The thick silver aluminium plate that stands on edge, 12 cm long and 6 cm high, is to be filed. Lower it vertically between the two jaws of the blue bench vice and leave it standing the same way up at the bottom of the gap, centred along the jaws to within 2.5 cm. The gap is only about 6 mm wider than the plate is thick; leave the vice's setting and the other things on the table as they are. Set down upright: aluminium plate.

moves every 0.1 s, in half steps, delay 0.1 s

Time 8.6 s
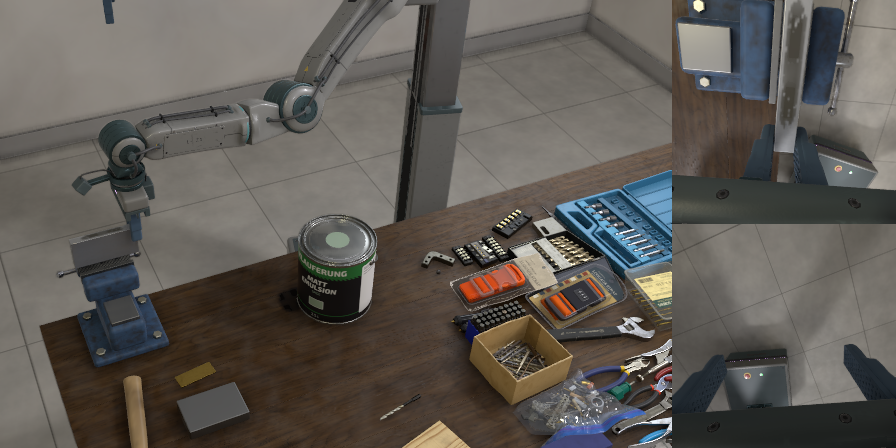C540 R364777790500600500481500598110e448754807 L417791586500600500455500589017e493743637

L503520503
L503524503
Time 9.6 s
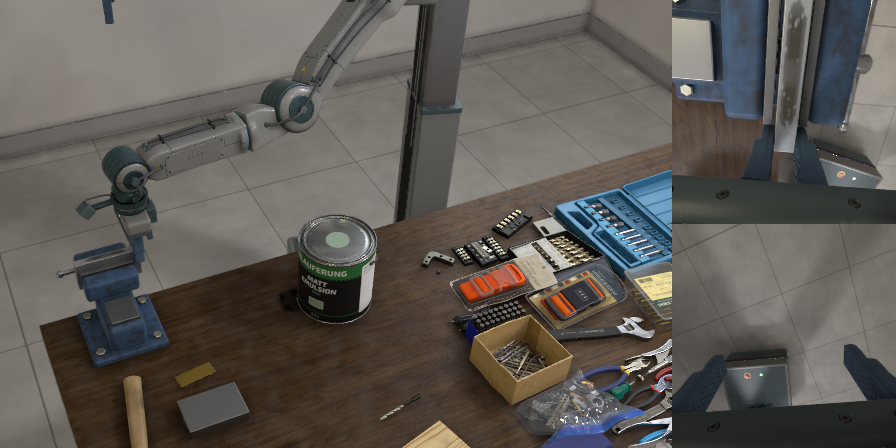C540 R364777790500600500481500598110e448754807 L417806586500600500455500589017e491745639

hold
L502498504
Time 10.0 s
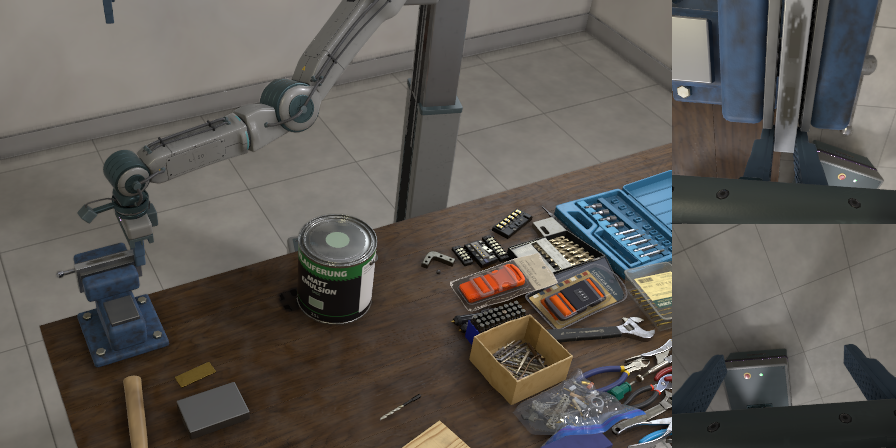C540 R364777790500600500481500598110e448754807 L417808586500600500455500589017e491745639

hold
L503494503
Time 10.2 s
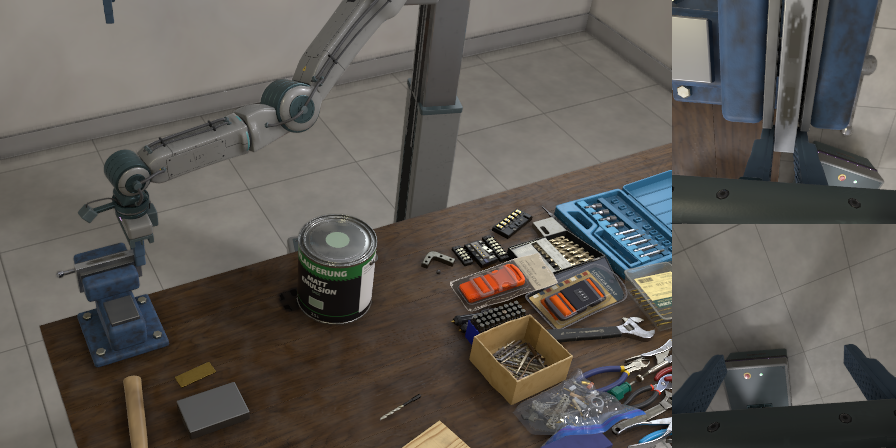C540 R364777790500600500481500598110e448754807 L417808586499600500455500589017e491745639

hold
hold
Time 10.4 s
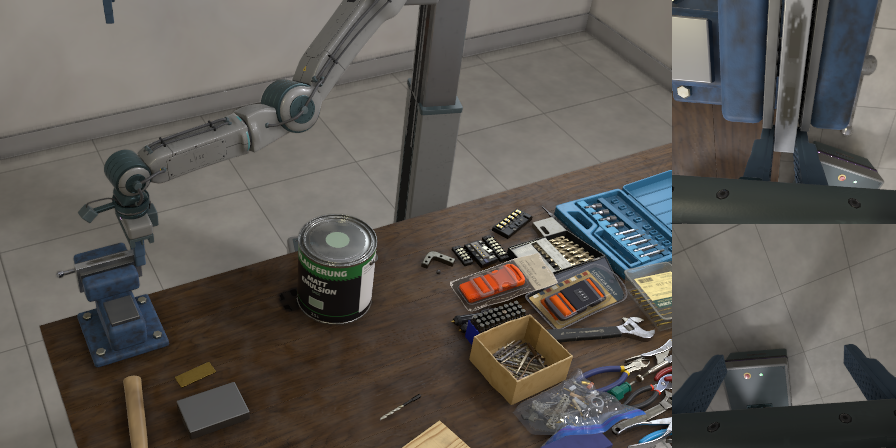C540 R364777790500600500481500598110e448754807 L417808586499600500455500589017e491745639

L502494504499500502500
hold
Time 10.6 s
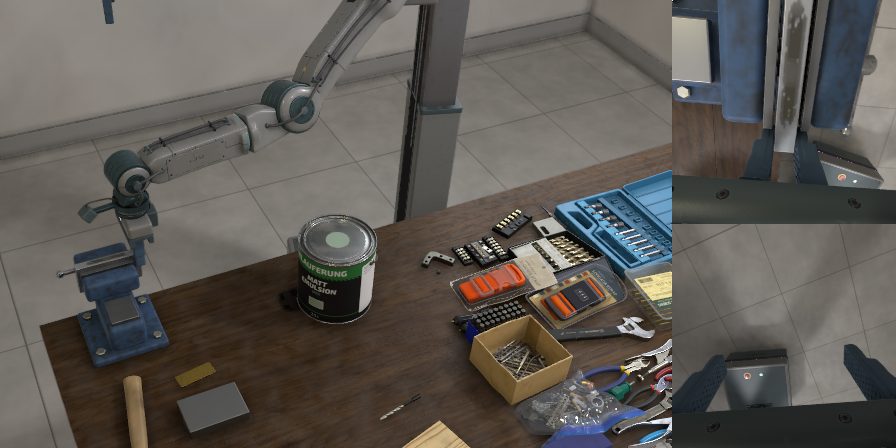C540 R364777790500600500481500598110e448754807 L417808586500600500455500589017e492745639

hold
L503492503
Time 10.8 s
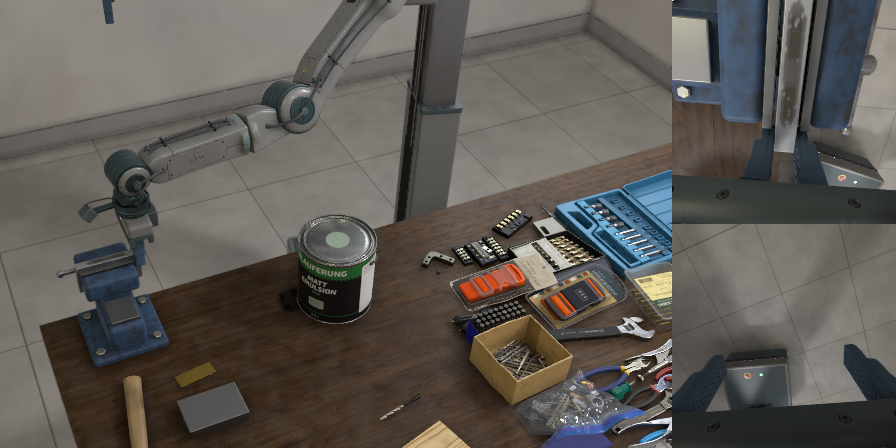C540 R364777790500600500481500598110e448754807 L417808586499600500455500589017e492746639

hold
L503492503500500500523
L503494503
hold
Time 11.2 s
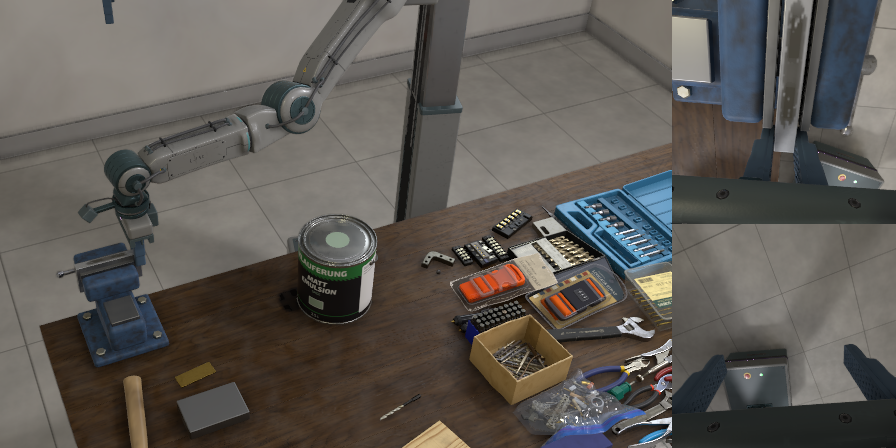C540 R364777790500600500481500598110e448754807 L417808586499600500455500589017e492746639

hold
hold
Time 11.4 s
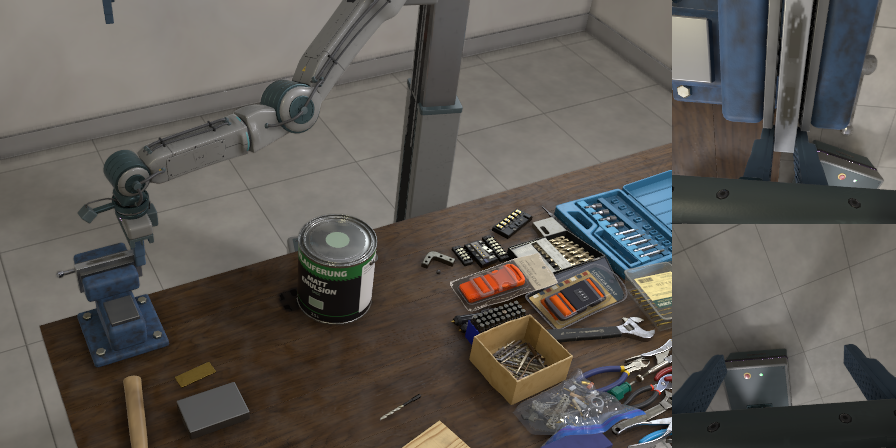C540 R364777790500600500481500598110e448754807 L417808586500600500455500589024e491745639

hold
L502498504500500500540
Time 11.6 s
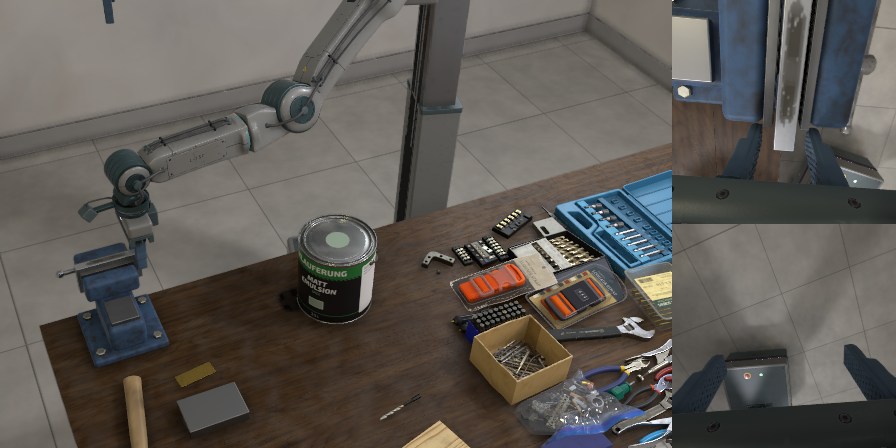C540 R364777790500600500481500598110e448754807 L417807586499600500455500589040e492745639

L502490504500500500540
L502476504500500500540
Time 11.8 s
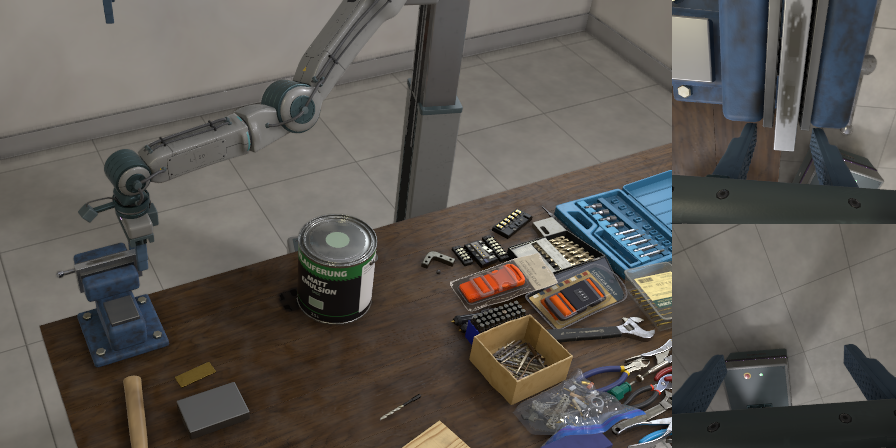C540 R364777790500600500481500598110e448754807 L417807586499600500455500589060e492745639

L502450504500500500530
L503424503
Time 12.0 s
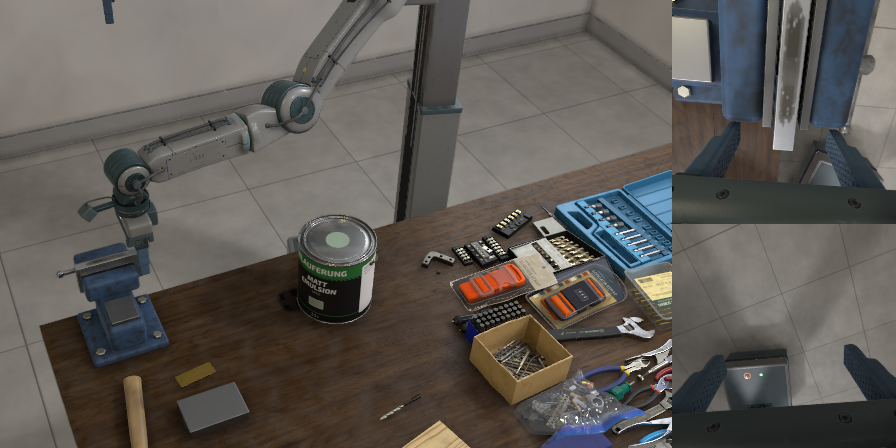C540 R364777790500600500481500598110e448754807 L417806586499600500455500589080e492745639

L503404503
L503396503
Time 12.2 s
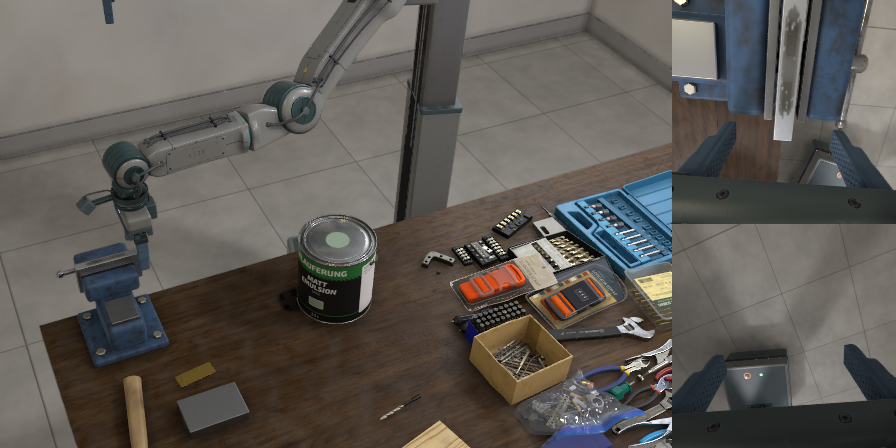C540 R364777790500600500481500598110e448754807 L417801586500600500455500589098e493745638

L505408504
L503426503
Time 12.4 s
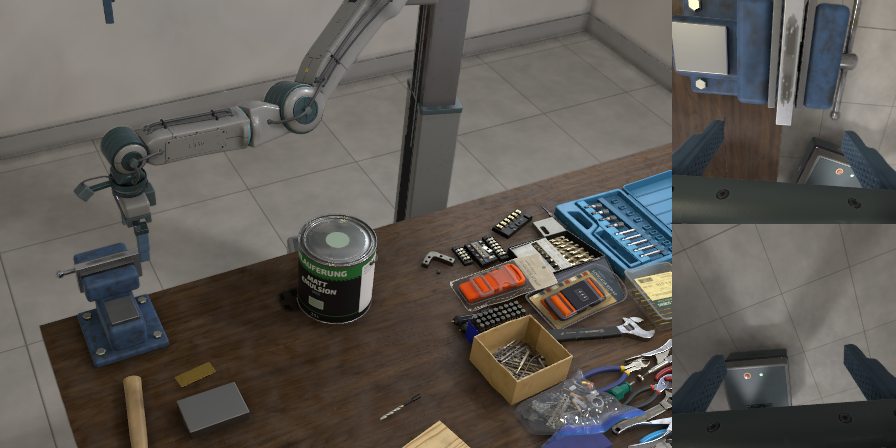C540 R364777790500600500481500598110e448754807 L417793586499600500455500589110e493744637

L503452503
hold
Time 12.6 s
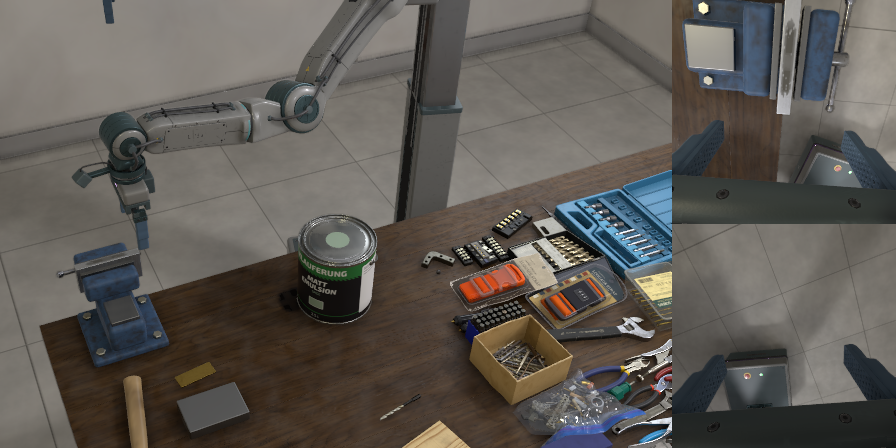C540 R364777790500600500481500598110e448754807 L417786586499600500455500589110e493743636

hold
hold
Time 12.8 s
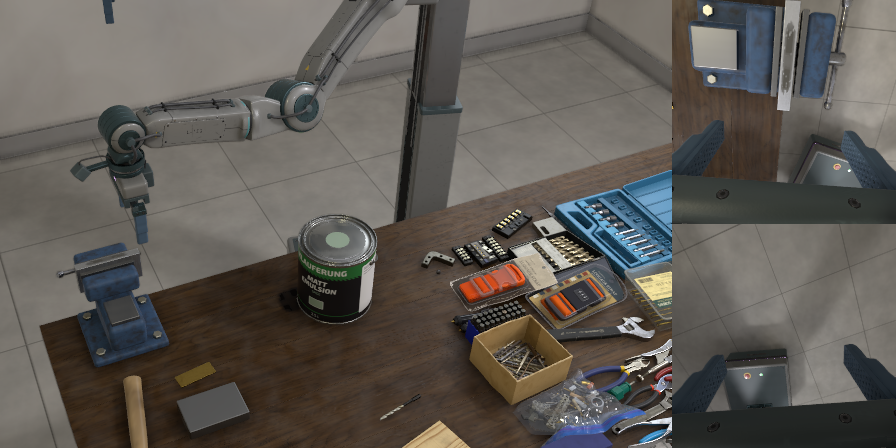C540 R364777790500600500481500598110e448754807 L417783586499600500455500589110e493742635

hold
hold
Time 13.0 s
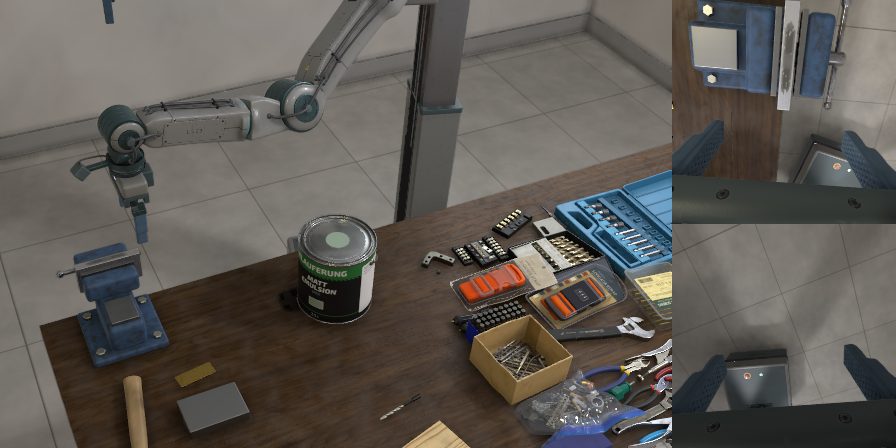C540 R364777790500600500481500598110e448754807 L417783586500600500455500589110e493742635

hold
hold
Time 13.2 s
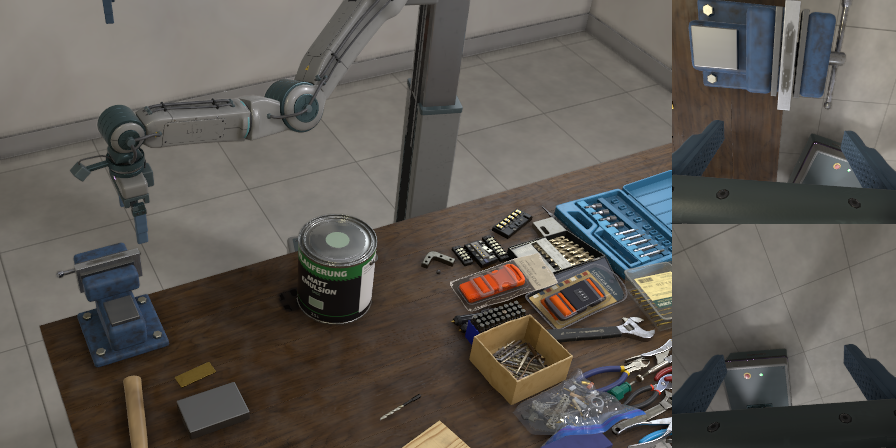C540 R364777790500600500481500598110e448754807 L417783586500600500455500589110e493742635

hold
hold
